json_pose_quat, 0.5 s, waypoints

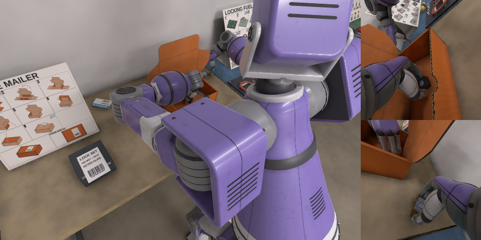R 605 -318 839, 0 0 -100, 50 86 0, 59, tips 15 10 124, 21 84 125, 4 85 125, -12 85 122. L 488 -122 841, 25 19 -95, -50 87 4, 33, tips 16 -25 124, 21 -72 125, 4 -73 126, -12 -68 122. Base. Camera -55 336 1520, 51 -39 -77, -57 -82 3
{"right": {"position": [0.605, -0.318, 0.839], "rotation": [0.001, -0.261, -0.965, 0.000], "gripper": 0.059, "thumb": [0.015, 0.010, 0.124], "index": [0.021, 0.084, 0.125], "middle": [0.004, 0.085, 0.125], "ring": [-0.012, 0.085, 0.122]}, "left": {"position": [0.488, -0.122, 0.841], "rotation": [0.147, -0.251, 0.955, 0.058], "gripper": 0.033, "thumb": [0.016, -0.025, 0.124], "index": [0.021, -0.072, 0.125], "middle": [0.004, -0.073, 0.126], "ring": [-0.012, -0.068, 0.122]}, "base": [0.000, 0.000, 0.000]}

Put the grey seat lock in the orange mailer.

{"right": {"position": [0.605, -0.317, 0.833], "rotation": [0.000, -0.261, -0.965, 0.000], "gripper": 0.022, "thumb": [0.016, 0.033, 0.121], "index": [0.021, 0.069, 0.124], "middle": [0.004, 0.076, 0.124], "ring": [-0.013, 0.079, 0.122]}, "left": {"rotation": [0.151, -0.248, 0.955, 0.057], "gripper": 0.047, "thumb": [0.015, -0.016, 0.125], "index": [0.021, -0.078, 0.125], "middle": [0.004, -0.078, 0.125], "ring": [-0.012, -0.078, 0.122]}, "base": [-0.001, 0.000, 0.000]}
